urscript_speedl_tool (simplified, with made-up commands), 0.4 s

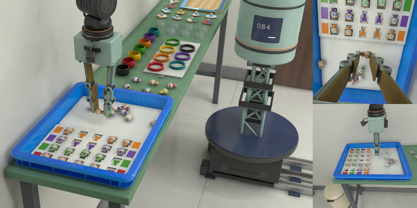R -151 761 1263, 1 100 1, -95 0 32, 30. Camera 847, 1 51 86, 100 -3 0

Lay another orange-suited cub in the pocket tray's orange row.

speedl(in_tool([0.066, -0.027, 0.010, 0.01, 0.01, 1.51]), a=5)
rq_move(215)
